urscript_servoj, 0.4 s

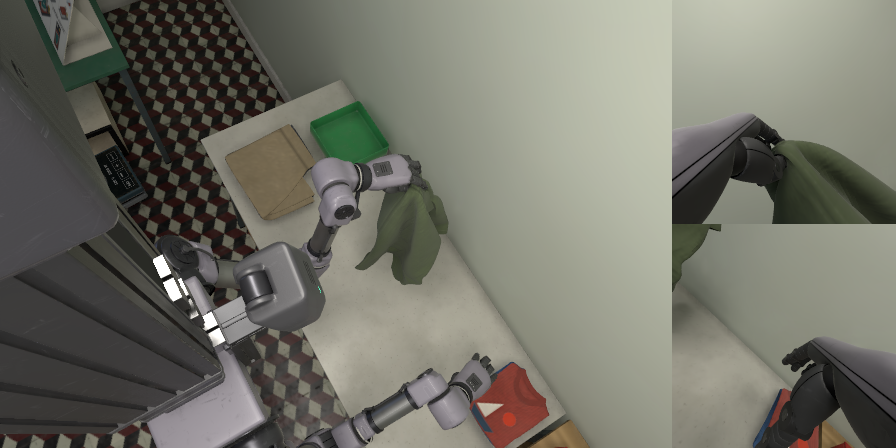R joints 14 5 105 12 -72 -8, 572 -272 234, 17 3 -99, 97 18 17, 96, tips 15 -12 123, 26 105 124, 5 106 125, -16 106 122, -40 102 103. L joints 40 -15 121 2 -91 -13, 605 161 546, 54 -15 -83, -79 23 -56, 0, tips 20 -63 115, 23 -80 129, 5 -50 126, -13 -69 121, -33 -70 110. Torso joints 598. Base. Camera 130 -190 1641, 23 30 -93, 87 -49 6
servoj([0.2375, 0.0853, 1.8322, 0.2102, -1.2571, -0.1430]) # right
rq_move(0) # right
set_thumb([0.015, -0.012, 0.123]) # right
set_index([0.026, 0.105, 0.124]) # right
set_middle([0.005, 0.106, 0.125]) # right
set_ring([-0.016, 0.106, 0.122]) # right
set_little([-0.040, 0.102, 0.103]) # right
servoj([0.6929, -0.2602, 2.1142, 0.0378, -1.5960, -0.2246]) # left
rq_move(255) # left
set_thumb([0.020, -0.063, 0.115]) # left
set_index([0.023, -0.080, 0.129]) # left
set_middle([0.005, -0.050, 0.126]) # left
set_ring([-0.013, -0.069, 0.121]) # left
set_little([-0.033, -0.070, 0.110]) # left
set_torso([0.598])
set_base([0.000, 0.000, 0.0000])

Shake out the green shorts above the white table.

servoj([0.8326, -0.2610, 2.1212, 0.0262, -1.6389, -0.1814]) # left
set_thumb([0.021, -0.082, 0.100]) # left
set_index([0.023, -0.072, 0.129]) # left
set_middle([0.005, -0.033, 0.117]) # left
set_ring([-0.013, -0.070, 0.122]) # left
set_little([-0.032, -0.070, 0.110]) # left
